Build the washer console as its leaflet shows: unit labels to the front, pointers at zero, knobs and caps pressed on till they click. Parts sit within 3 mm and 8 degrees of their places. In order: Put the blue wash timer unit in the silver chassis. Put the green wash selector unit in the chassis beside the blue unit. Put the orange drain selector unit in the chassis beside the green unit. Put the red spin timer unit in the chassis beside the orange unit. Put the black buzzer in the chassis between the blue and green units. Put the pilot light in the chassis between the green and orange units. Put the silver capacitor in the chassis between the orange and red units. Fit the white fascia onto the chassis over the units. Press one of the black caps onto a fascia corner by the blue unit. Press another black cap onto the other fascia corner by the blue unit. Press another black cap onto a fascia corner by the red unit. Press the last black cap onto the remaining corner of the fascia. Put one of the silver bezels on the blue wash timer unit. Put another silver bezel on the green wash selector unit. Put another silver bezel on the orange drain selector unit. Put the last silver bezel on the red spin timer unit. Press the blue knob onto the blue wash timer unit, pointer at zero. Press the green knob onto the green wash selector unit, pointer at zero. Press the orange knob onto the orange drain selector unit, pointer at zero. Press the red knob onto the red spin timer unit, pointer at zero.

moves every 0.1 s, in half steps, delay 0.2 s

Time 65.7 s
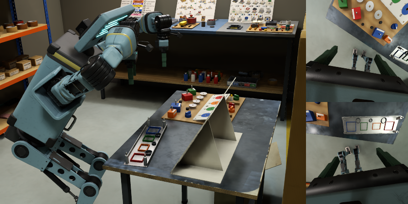C522 R472626635501600501494501400110e445597567 L510636725500600499494499400110e468599788

hold
B501500497
B502501488
B504501475
B507501463
B509502452
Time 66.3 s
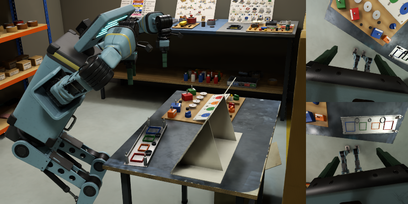C522 R471626633501600501492501400110e444597566 L511636722500600499492499400110e470599787

B511503443
B512503435
B513502429
B514502425
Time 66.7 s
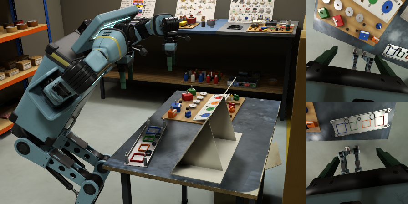C522 R466626620501600501477501403110e430597559 L519636702500600499477499403110e487599774

B514503424
B514503424
B513502426
B513502430
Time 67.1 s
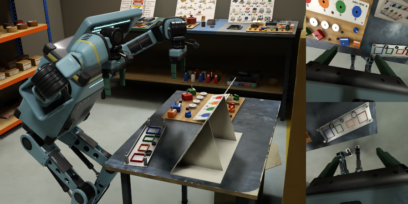C522 R454627602501600501455501411110e406597551 L525636670500600500455500411110e509599748

B512502437
B510502445
B508502454
B506502465
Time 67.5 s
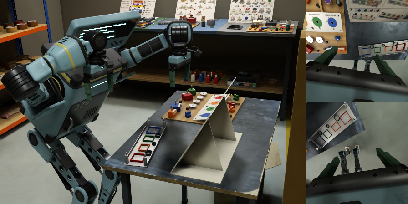C522 R440627589501600500438501422110e382597548 L523636641500600500438500421110e524599719

B504501477
B502500490
hold
hold
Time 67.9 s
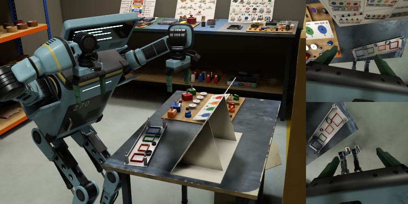C522 R433627584501600500431501428110e369597549 L521636628500600500431500428110e530599703

hold
hold
hold
R491500496 L500506517500496500460
R480500490 L500516539500490500460
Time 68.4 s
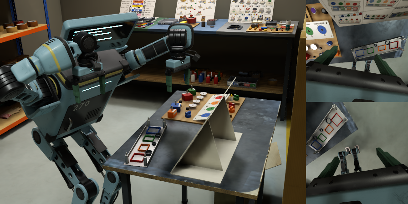C522 R433626584501600500431501428110e369597549 L521636628500600499431499428110e530599703

R466500483 L503530565500484500460
R452500475 L502542584500480500472
R440500471 L502550595500476500500
R434498466e431524501 L502552597500476500500e505532598
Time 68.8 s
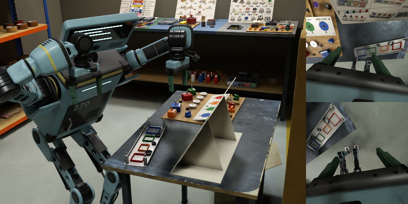C522 R429627582501600500431501428110e365599548 L521640636500600499436500423081e532601711

R432500465e428524504 L500552594501476503500e499538598
R432500465 L500552594501476503500e498556595
R439500468 L502554595502478501500
R448498474e449520510 L502554595502478501500
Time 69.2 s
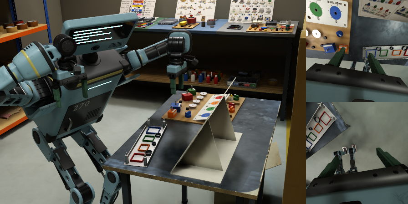C522 R415627575501600500431501428110e350605548 L521651656500600499451499413068e533609732

R460500481e456508513 L503556593500478500500
R473500487e470502512 L501556592500478500500
R488500493e485500507 L501554586502478501500
L502548574502482501500
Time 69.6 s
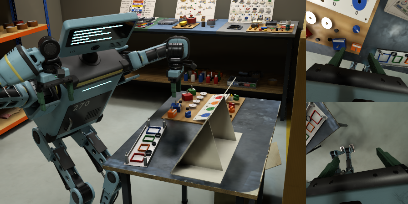C522 R404627569501600500431501428110e338609550 L522663677500600499467499406068e529621753

L502536552500488500500
L501524532500492500500
hold
L501504503
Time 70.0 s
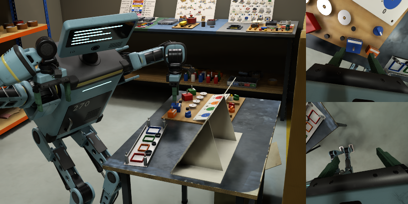C522 R402626568501600500431501428110e336609551 L522673693500600499480499402068e519631769

L500500500
hold
hold
hold
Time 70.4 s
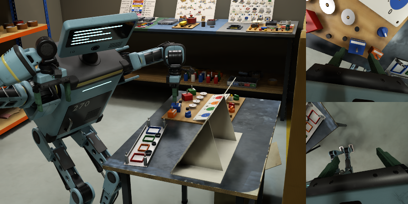C522 R402627568501600500431501428110e337609551 L522675695500600499481499402068e518632771

L501508498
L503518499
L502530501
L501538503501500498500
L500540500
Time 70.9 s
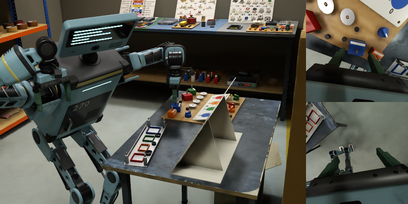C522 R402627568501600500431501428110e337609551 L522677694500600499481499402068e518632771

L500538500
L500526500
L500516500500500500460
L500508500500500500460
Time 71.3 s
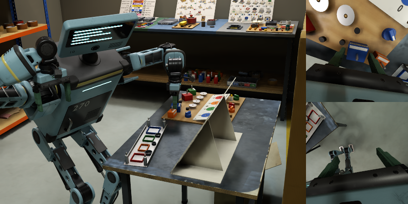C522 R402627568501600500431501428110e337609551 L522686695500600499481500402068e517634772

L500502500500500500460
L500500500500500500460
L500496500500498500490
L498482499500496500490
L493462495500490500490
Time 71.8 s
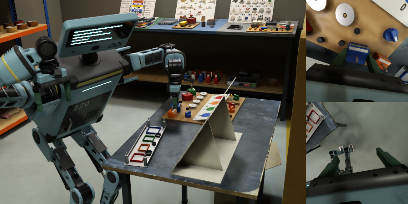C522 R402627568501600500431501428110e337609551 L522687695500600500481500402055e517634772

L479446483500470500500
L465436474500448500500
L459444467500434500500
L460458465500430500500
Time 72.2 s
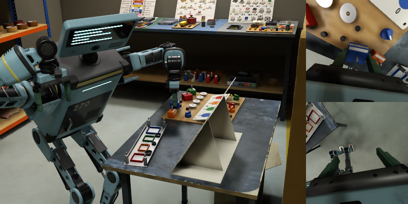C522 R402627568501600500431501428110e337609551 L520680693500600500492500400055e519632770

L460468463500430500500e528466455
L463474462499430502500e524460454
L465478463499430502500e523468451
L467480462500430500500e526478450
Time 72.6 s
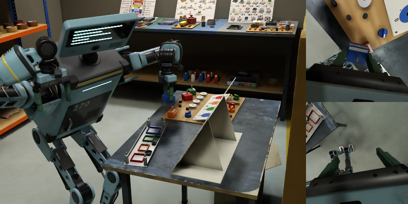C522 R402626568501600500431500428110e337609551 L511670686501600500542500409055e525626761

L468484460500430500500
L471486459498430499500
L473488458498430499500
L474490456500430500500
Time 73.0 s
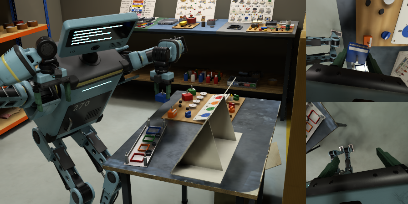C522 R402626568501600500431501428110e337609551 L504666677500600500582500442055e530620749

L477494455500430500500e511470442
L479496455500430500500e507470443
L479498454500430500500e509484442
L482502452498430499500e508496439
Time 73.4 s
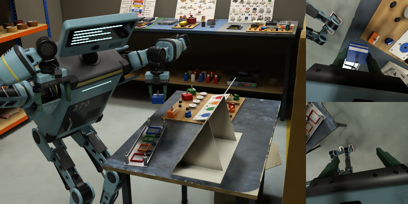C522 R402627568501600500431500428110e337609551 L498664668500600500600500491055e534614736

L484506451498430499500e504490444
L485510449500430500500e501484442
L487514450500430500500e498484444
L491520450500430500500e497490445
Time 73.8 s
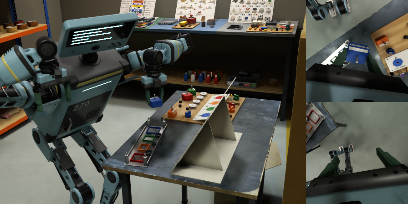C522 R402627568501600500431500428110e337609551 L494664658500600500591500542055e535611723

L492530448498430499500e497498445
L494542448498432499500e496506443
L497558456500444500500e498512450
L498568467500458500500
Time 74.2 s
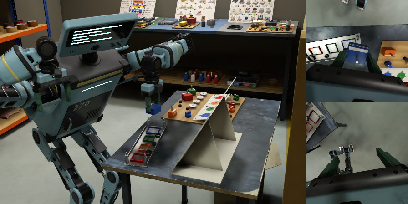C522 R402627568501600500431501428110e337609551 L492669646500600500557500582055e535609710

L498556482498476499500
L500534494498490499500
L500516500
hold
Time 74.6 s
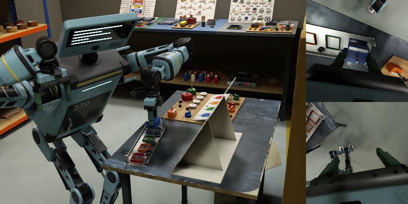C522 R402627568501600500431501428110e337609551 L492682639500600500527500596055e535613701

hold
hold
L500500500
L499502502499502502500
L499506502
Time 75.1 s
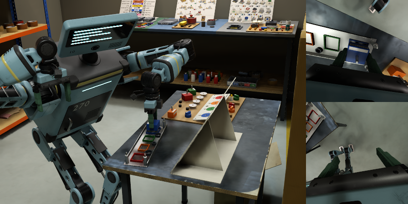C522 R402627568501600500431501428110e337609551 L491684639500600500526500597055e535614701

L500508500
L500510500
L500510500
L499510502
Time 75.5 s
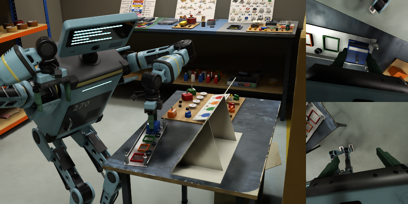C522 R402627568501600500431501428110e337609551 L491686639499600500527501596055e535615701

L500510500
L500508500
L500504500
L500502500
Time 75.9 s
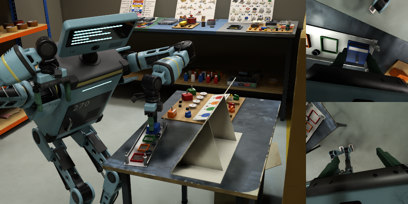C522 R402627568501600500431501428110e337609551 L491688639499600500527501596055e535616701

hold
hold
L500502500500500500510
L500502500500500500509
hold
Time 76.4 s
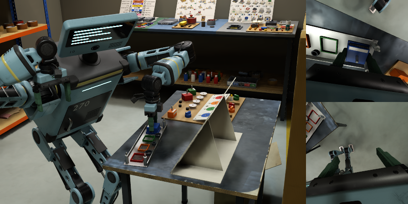C522 R402627568501600500431501428110e337609551 L491688639499600499527501596056e535617701

hold
L500490500
L500472500
L506450507500506500500
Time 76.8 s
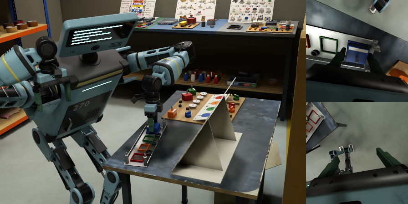C522 R402627568501600500431501428110e337609551 L491688639499600500527501596064e535617701

L515430516500514500500
L533438538500530500500e500474562
L552464565502548501500
L564486584502562501488
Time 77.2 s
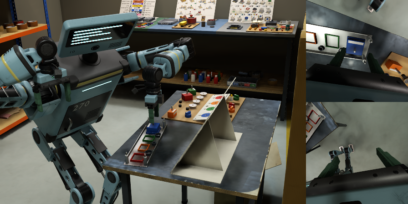C522 R402627568501600500431501428110e337609551 L494677642499600499534501594064e535613705

L564494591500566500500
L561496592500568500500
L559496593500568500500
L558496595500568500500e466532618
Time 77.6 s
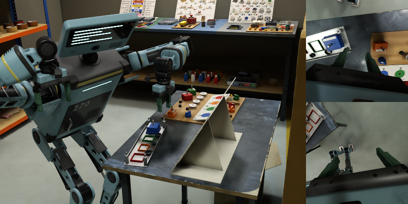C522 R402627568501600500431501428110e337609551 L507673660499600499572501569052e536616729

L553498597503566499500
L550498598503568499500
L548500598500568500500
L548500598500568500500
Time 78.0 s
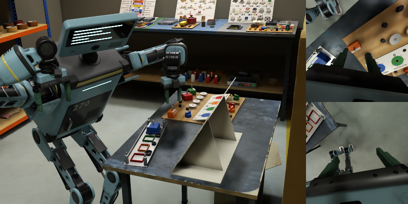C522 R402627568501600500431501428110e336609551 L519672681499600500597501526052e529624754

L547500601500568500500
L545500601500568500500
L543502600503568499500
L543502600503568499500
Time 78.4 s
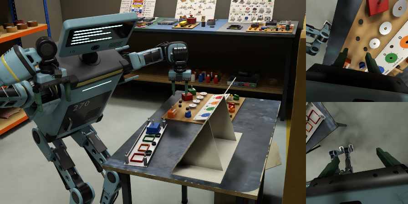C522 R402627568501600500431501428110e336609551 L529672702499600499597500476052e515633774

L542502602500568500500e435512548
Re500500500 L542504602500566500500e437494542
Re502500501 L542504602500568500500e441478535
L542504597501566498500e449478528
